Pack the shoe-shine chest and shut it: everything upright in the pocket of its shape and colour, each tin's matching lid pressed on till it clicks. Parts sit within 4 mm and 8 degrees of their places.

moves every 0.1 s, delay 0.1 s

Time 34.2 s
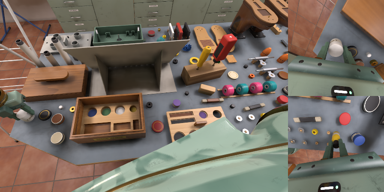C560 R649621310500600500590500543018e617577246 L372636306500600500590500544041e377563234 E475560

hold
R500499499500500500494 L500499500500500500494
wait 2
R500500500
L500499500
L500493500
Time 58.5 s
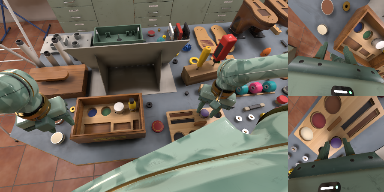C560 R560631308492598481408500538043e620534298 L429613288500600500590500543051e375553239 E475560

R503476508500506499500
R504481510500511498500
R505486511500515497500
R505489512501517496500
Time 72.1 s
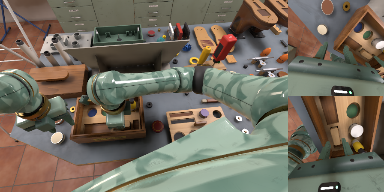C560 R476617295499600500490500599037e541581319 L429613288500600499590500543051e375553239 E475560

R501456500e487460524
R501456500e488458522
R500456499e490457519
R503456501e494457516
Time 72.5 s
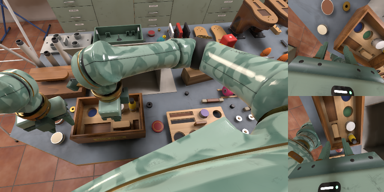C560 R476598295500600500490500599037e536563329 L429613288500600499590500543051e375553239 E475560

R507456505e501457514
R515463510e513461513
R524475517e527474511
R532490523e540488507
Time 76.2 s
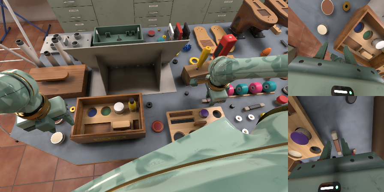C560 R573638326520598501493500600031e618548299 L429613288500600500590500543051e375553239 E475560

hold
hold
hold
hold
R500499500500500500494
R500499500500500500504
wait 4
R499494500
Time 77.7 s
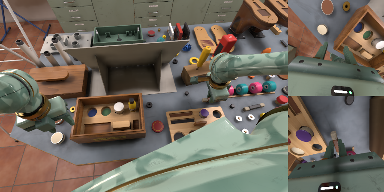C560 R571630326520598502493500600015e619543299 L429613288500600499590500543051e375553239 E475560

R489461498
R484463495
R477467491500499500500
R469479486
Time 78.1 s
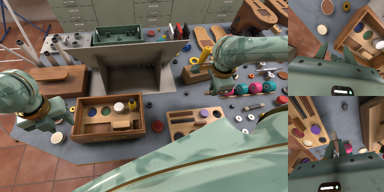C560 R565614325520598502493500600015e619541300 L429613288500600499590500543051e375553239 E475560

R463491482499499500500
R460505480499498500500
R460514479500498500500
R460519478500498500500
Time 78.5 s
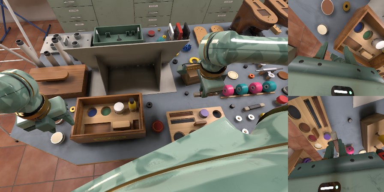C560 R549612317520598502491500600015e608559308 L429613288500600499590500543051e375553239 E475560

R462521479
R471527483500499501500
R481530489
R491526494
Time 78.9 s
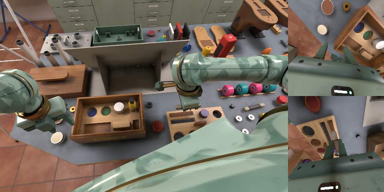C560 R535623309520598502489500599015e596574310 L429613288500600499590500543051e375553239 E475560

R498519497
R500510499
hold
R500500500
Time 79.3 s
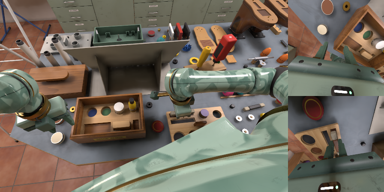C560 R534630308519598502488500599015e595577308 L429613288500600500590500543051e375553239 E475560

hold
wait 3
R500501500
R500502499e499504497
R500503499500501499500e499505497
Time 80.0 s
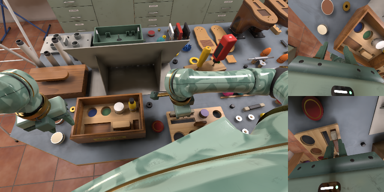C560 R534631308519598502489500599015e595578307 L429613288500600499590500543051e375553239 E475560

R501504499
R501505500
R500505500
R500504500
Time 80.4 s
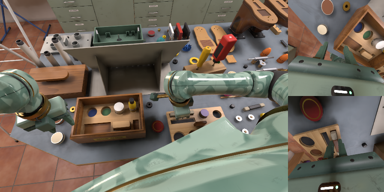C560 R534633308520598502489500599015e595579306 L429613288500600500590500543051e375553239 E475560

R500503499
R500502499
hold
R500500500
hold
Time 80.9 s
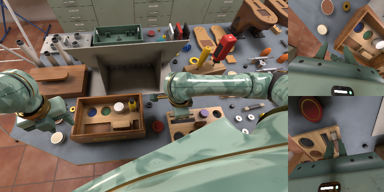C560 R534634308520598502489500599015e595579306 L429613288500600500590500543051e375553239 E475560

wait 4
R500500500500500500510
hold
hold
hold
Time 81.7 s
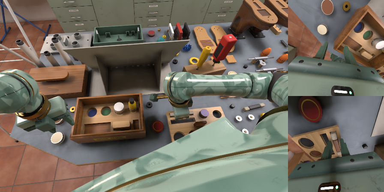C560 R534634308520598502489500599025e595579306 L429613288500600500590500543051e375553239 E475560

R500497499
R499492499
R498484500
R497473500
R500469500500503500506
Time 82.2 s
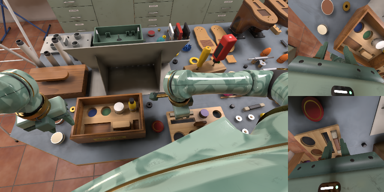C560 R533629308520598502489500599025e594576310 L429613288500600500590500543051e375553239 E475560

R510474502500507501500
R521482504500511501508
R530491505500515501500
R536497506499517501507
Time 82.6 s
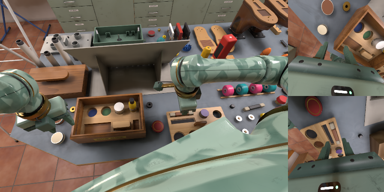C560 R539619309519598500502500600039e603566309 L429613288500600500590500543051e375553239 E475560

R538498507499517501500
R538498507500517501508
R538498507500517501500
R537498506499517500508
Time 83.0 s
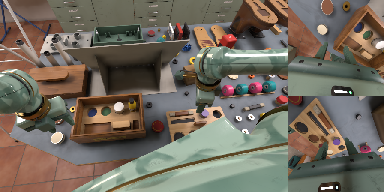C560 R555618312516599495528501596054e617547301 L429613288501600500590500543051e375553239 E475560

R537498506499517500500
R537498507499518500508
R538497507499518500500
R538497507499517500508
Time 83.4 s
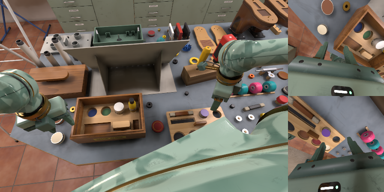C560 R572617316514598489552502585070e622527294 L429613288501600500590500543051e375553239 E475560

R537498507499517499500
R537498507499518499508
R537498506499517499500
R537498506498517499508
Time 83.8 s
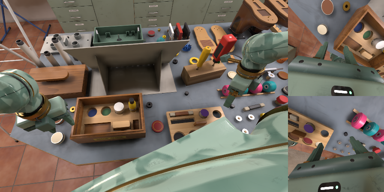C560 R588616319512598485573502569086e622515290 L429613288500600500590500543051e375553239 E475560

R538498507498517498500
R538498507498517498507
R537498506498517498500
R537501505498517497507
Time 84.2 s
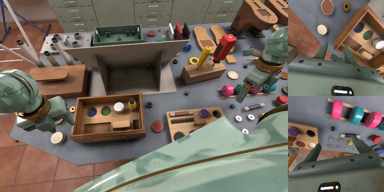C560 R605616322509597479588502548101e622511288 L429613288500600500590500543051e375553239 E475560

R535509503498516497500
R530518500499513498500
R521528496499508498500
R512532493499504499500
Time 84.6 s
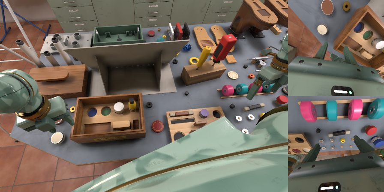C560 R619621323507597475596500527108e622516290 L429613288500600500590500543051e375553239 E475560

R505527493
R502517495
R500507497
R500502499
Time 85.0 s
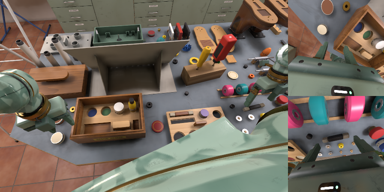C560 R621631321507596474597500525108e623521291 L429613288500600500590500543051e375553239 E475560

hold
R500500500
hold
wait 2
R499505497
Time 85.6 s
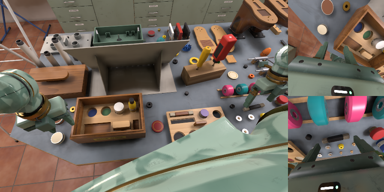C560 R621632321507596474597500525108e623521291 L429613288500600500590500543051e375553239 E475560

R499510494
R500512494
R501511496
R500507498501500500500
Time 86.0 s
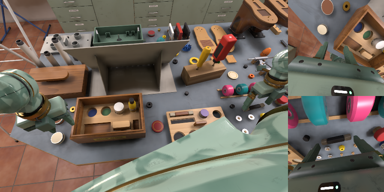C560 R621637319507596474597500525108e623524292 L429613288500600500590500543051e375553239 E475560

hold
hold
R500499500500500500486
hold
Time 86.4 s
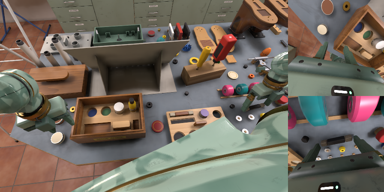C560 R621637319507596475597500525099e623524292 L429613288500600500590500543051e375553239 E475560

R500500500
hold
R500500499500500500494
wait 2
R500494502
R499486504
R498474506
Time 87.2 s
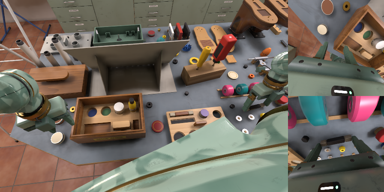C560 R621635319507596475597500525099e623522292 L429613288500600499590500543051e375553239 E475560

R495465507
R488460507500501500500
R479461505
R468468499499501500500e498483493
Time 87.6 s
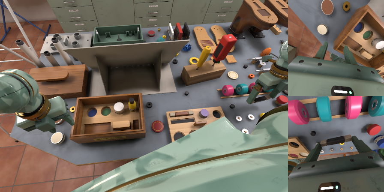C560 R617620322507597475597499524099e622511289 L429613288500600499590500543051e375553239 E475560

R459477494499502500500
R454488490500503501500
R450496486500503501500
R449500484499503501500
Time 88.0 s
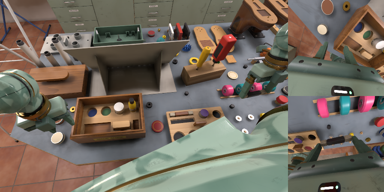C560 R599612319507597475598499521099e621509289 L429613288500600499590500543051e375553239 E475560

R449500484
R449500485500502500500
R449500485500503500500
R449501485500503501500
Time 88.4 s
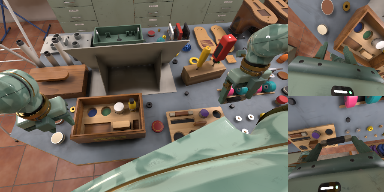C560 R577612312506596474598499518099e620517295 L429613288500600499590500543051e375553239 E475560

R448501484499503501500
R449500484499503501500
R451501485500503500500e486586509
R454508487501503500500e474579511
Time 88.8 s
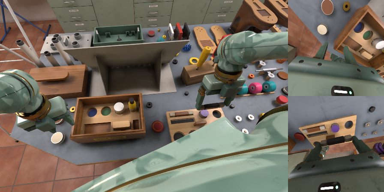C560 R554613305504596473599500514099e618548299 L429613288500600500590500543051e375553239 E475560

R458516489
R471527492
R484535495500501500500
R494532496
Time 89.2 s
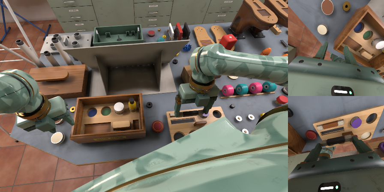C560 R539622301504596473599499512099e608570301 L429613288500600500590500543051e375553239 E475560

R499522498
R500511500
R500504500
hold
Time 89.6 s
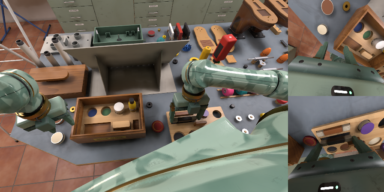C560 R538630300504596473599499511099e607574299 L429613288500600500590500543051e375553239 E475560

hold
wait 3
R500501500
R499502500500500501500
R499503499
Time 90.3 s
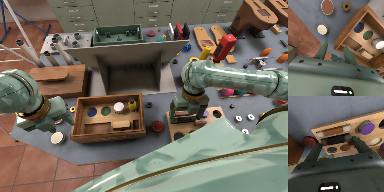C560 R538630300503596473599500511099e607574298 L429613288500600500590500543051e375553239 E475560

R500504499
R500505499
R500505500
R500504500
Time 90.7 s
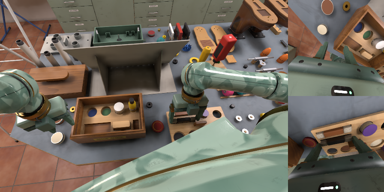C560 R538632300503596473599500511099e606575298 L429613288500600500590500543051e375553239 E475560

R500503500
hold
hold
R500500500
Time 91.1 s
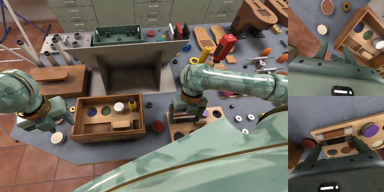C560 R538633300503596473599500511099e606575297 L429613288500600500590500543051e375553239 E475560

hold
hold
hold
R500500500500500500510
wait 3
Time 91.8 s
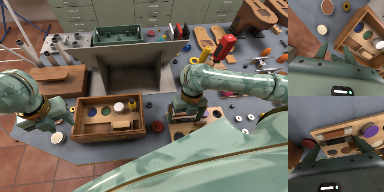C560 R538634300503596473599500511109e606575297 L429613288500600500590500543051e375553239 E475560

R500498500
R500494501
R500488503
R500480505
R500477506
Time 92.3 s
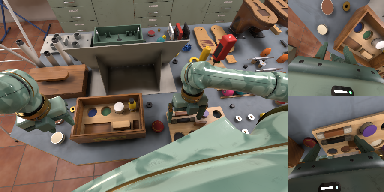C560 R538630301503596473599500511109e607572300 L429613288500600500590500543051e375553239 E475560

R500482504
R500489502
R500495501
hold
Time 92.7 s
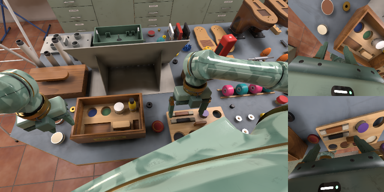C560 R538623303503596473599500511109e607569302 L429613288500600500590500543051e375553239 E475560

hold
hold
Re498510493
Re496521486
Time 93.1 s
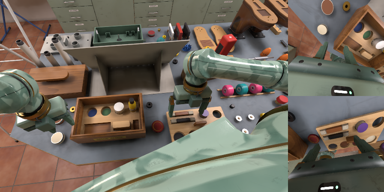C560 R538623303503596473599500511109e607571301 L429613288500600500590500543051e375553239 E475560

Re493526483
Re491526482
Re490525482
Re489523483
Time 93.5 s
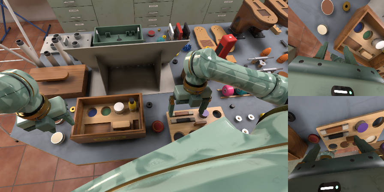C560 R538623303503596473599500511109e603582293 L429613288500600500590500543051e375553239 E475560

Re491517488
R500500500
hold
hold
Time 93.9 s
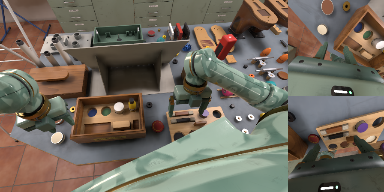C560 R538623303503596473599500511109e601586290 L429613288500600499590500543051e375553239 E475560

R501493501
R504488503500501500497e509483512
R516488504501504499500e521474506
R529490503502506498500e529471493
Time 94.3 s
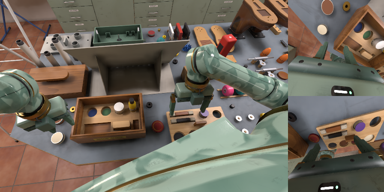C560 R541619304503597474600499508109e606580293 L429613288501600499590500543051e375553239 E475560

R541493502502509498500e535472475
R549496502503512498489e534476460
R553498502503513497500e528485450
R555498502503513496496e518493447
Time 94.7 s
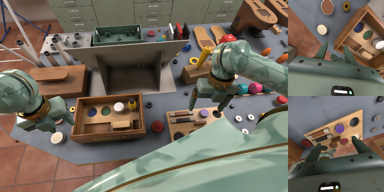C560 R560617306501597478600497492097e619570277 L429613288501600499590500543051e375553239 E475560

R555498502504513496500e509499447
R556498501504513496495e503502450
R556498501503513496500e498504456
R555498501503513497496e495504464
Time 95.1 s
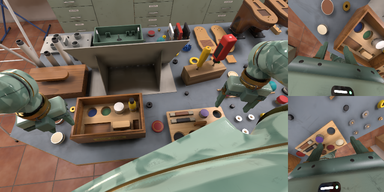C560 R584616307501598483596494473088e621571256 L429613288501600500590500543051e375553239 E475560

R555498501503513497500e493506471
R555498501503513497495
R554498501503513498500e497499482
R554498501503513498496e498499488
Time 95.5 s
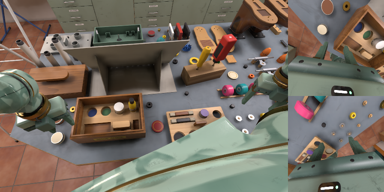C560 R608614309500599487589494454079e620572245 L429613288501600500590500543051e375553239 E475560

R554498501503513498500e496504494
R554499501503513498495e495508499
R554499501503513498500e499503503
R554499501503514499496e503498506
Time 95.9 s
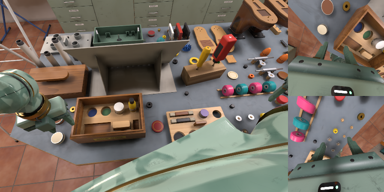C560 R631613310500600492578495438070e619573244 L429613288501600500590500543051e375553239 E475560

R555498501503514499500e503499511
R554498501503513499496e501503516
R553499501503513499500e501503521
R552500502503513499497e503500525
